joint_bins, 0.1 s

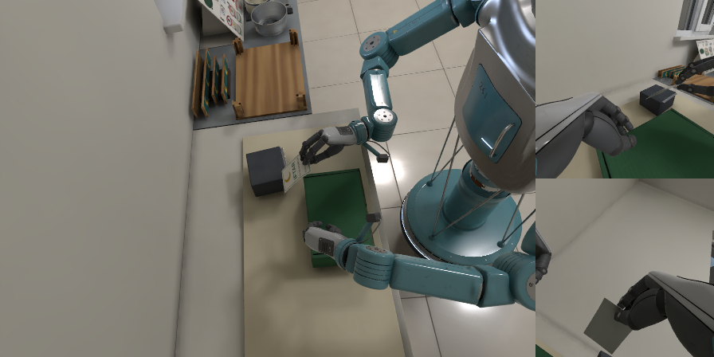R joints 64 18 -79 100 -40 -69 98, 627 11 199, 85 21 -49, 51 -6 86, 0, tips 15 41 124, 21 52 125, 4 52 125. L joints 70 40 -49 72 94 -60 10, 630 184 156, -19 -59 -79, -95 31 0, 8, tips 15 -36 124, 21 -58 125, 4 -59 125. Torso joints 246. Base. Camera 694 521 1001, 5 -52 -85, -97 18 -16

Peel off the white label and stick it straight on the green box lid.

126 114 124 124 123 115 123 0 128 128 128 128 128 128 128 128 128 128 128 128 128 128 128 128 7 128 127 128 128 128 128 128 128 128 129 128 128 128
